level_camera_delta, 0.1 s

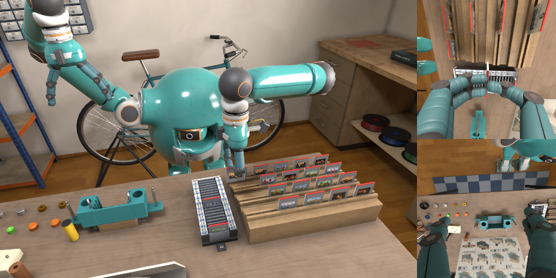R -359 273 648, 0 100 0, 99 0 17, 126, tips 0 -75 146, 12 74 147, -12 74 147. L 42 448 529, -1 100 1, 16 1 -99, 0, tips 0 8 129, 12 -6 130, -12 -6 130. Base. Camera 598, -3 55 83, 100 6 0

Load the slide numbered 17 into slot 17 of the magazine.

R500500500500500500500 L468503458500500500500t500491493i500507495m500509495 B500500500
